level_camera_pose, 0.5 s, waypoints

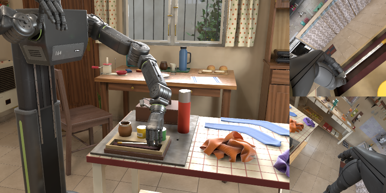R -268 21 835, 0 100 0, 88 0 -48, 81, tips 13 -10 103, 18 89 104, 3 90 105, -11 90 102, -24 88 86. L 26 466 1022, 0 100 0, 27 0 96, 12, tips 13 -24 105, 18 -49 106, 4 -49 105, -11 -42 102, -23 -44 92. Base. Camera 1305, 0 26 96, 100 0 0
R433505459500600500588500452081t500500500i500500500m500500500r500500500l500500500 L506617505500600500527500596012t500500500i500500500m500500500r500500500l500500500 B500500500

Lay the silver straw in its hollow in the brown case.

L506617505499599488530512594000t502483495i499511496m500506497
